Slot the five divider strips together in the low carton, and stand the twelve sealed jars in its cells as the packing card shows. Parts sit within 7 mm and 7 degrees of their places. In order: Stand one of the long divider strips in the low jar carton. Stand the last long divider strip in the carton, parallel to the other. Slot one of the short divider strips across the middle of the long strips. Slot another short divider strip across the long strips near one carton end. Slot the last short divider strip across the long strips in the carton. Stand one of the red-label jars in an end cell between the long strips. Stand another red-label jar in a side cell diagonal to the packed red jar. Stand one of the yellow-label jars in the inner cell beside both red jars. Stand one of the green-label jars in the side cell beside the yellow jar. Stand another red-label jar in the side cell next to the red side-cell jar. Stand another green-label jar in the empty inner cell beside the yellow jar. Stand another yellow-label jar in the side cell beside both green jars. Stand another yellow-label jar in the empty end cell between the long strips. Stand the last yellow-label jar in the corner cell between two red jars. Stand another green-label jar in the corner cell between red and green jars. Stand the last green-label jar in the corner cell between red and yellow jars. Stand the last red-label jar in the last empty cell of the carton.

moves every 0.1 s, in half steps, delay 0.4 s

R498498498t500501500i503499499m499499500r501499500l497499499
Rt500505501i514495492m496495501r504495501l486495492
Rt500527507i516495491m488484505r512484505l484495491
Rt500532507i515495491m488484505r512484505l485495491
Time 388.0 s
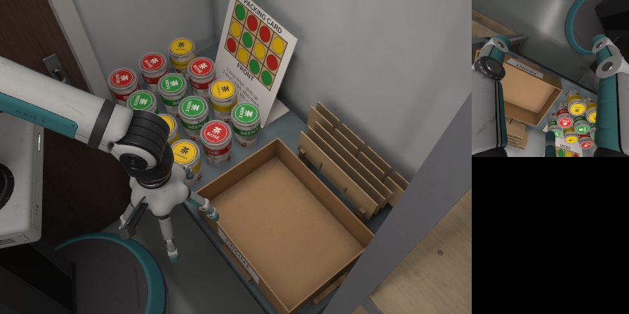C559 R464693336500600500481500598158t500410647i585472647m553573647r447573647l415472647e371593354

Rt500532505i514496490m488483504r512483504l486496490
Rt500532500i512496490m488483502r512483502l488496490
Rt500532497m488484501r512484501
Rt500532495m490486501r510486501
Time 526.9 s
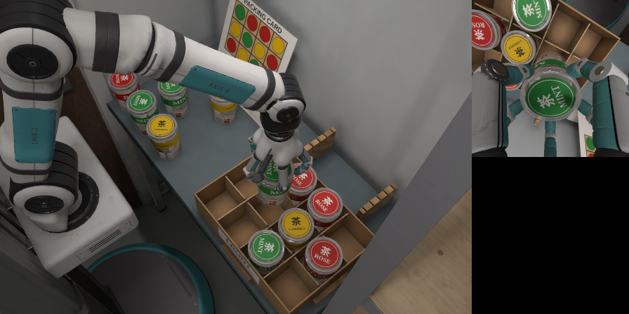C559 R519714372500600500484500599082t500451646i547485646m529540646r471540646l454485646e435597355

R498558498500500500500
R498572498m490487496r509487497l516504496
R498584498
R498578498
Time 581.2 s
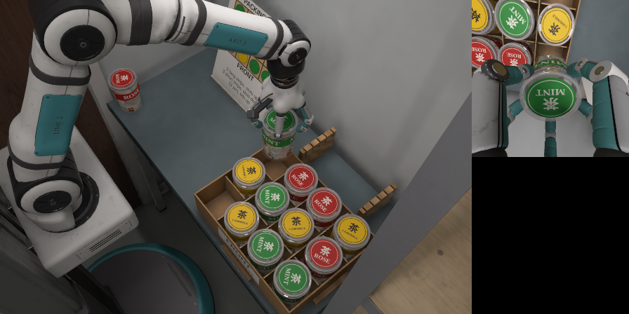C559 R524714405500600500516500599083t500451646i547485646m529540646r471540647l453485646e443602367

R497558494
R497558496l515504496
R499570496
R499584496
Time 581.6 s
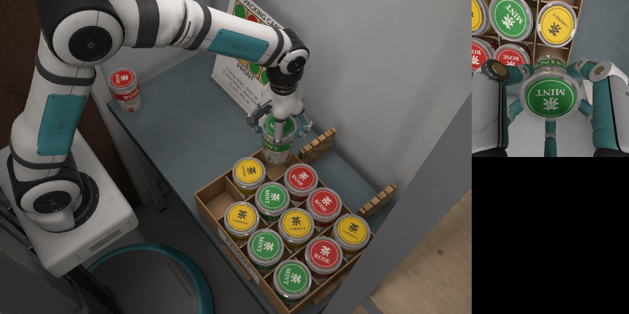C559 R524721405500600500516500599083t500451646i547485646m529540646r471540647l453485646e446603368

R497578496
R497562496
R497540496
R497526496
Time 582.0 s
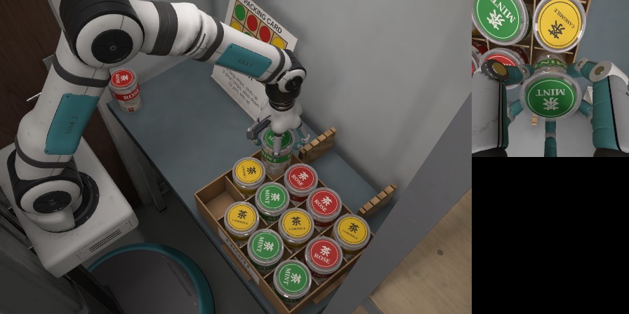C559 R524735404500600500516500599083t500451646i547485646m529540646r471540646l453485646e452608371

hold
hold
R500500498
hold
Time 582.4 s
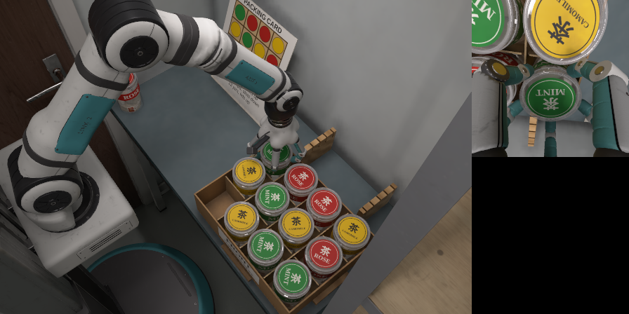C559 R524750404500600500516500599083t500451646i547485646m529540646r471540646l453485646e459614374

Rt500508499i488504498m493490498r507490498l511503498
Rt500503500i496501500m498497500r502497500l504501500
R498500498500498500500t500499500i501500500m500501500r500501500l499500500
hold
R500500500t500499500m500501500r500501500l499500500
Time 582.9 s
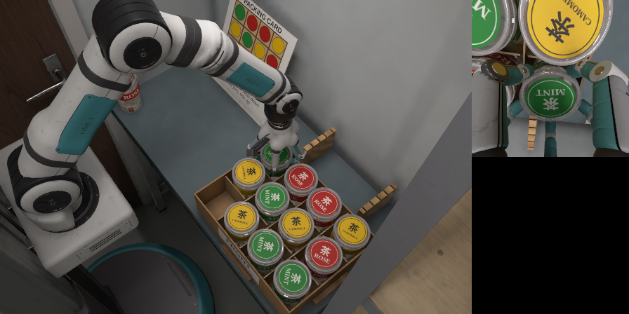C559 R524751404500600500516500599083t500451647i547485646m529540646r471540647l453485646e460614374

R500500502t500499500i501499500m501500500
R498496502t500497500i503499500m502502500r498502500l497499500
R498480500t500493500i507497500m504505500r496505500l493498500
R496464501
R487456505t500496500i504498500l496499500
